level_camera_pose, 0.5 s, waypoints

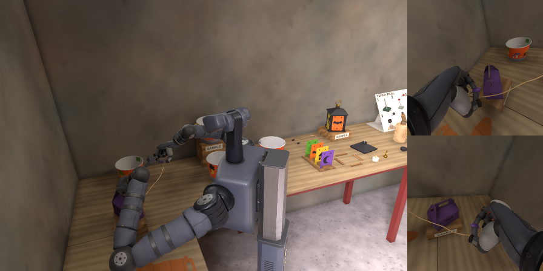R -276 772 1313, -28 90 -32, -91 -15 38, 2, tips 18 34 106, 19 56 108, 6 45 62, -10 43 56, -22 41 51. L -376 773 1076, 0 94 35, 91 15 -39, 1, tips 18 -34 106, 19 -55 108, 7 -45 63, -10 -43 56, -22 -42 51. Base. Camera 1063, -3 43 90, 100 7 0
R431693578472590468409485538002t500500500i500500500m500500500r500500500l500500500 L406693519500594535591515461001t500500500i500500500m500500500r500500500l500500500 B500500500

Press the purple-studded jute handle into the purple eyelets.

R431693578471590468409484539000t500507497i502492496m500499501r499500500 L406693519500594535591515461000t502483490i504517489l501500500 B489500474
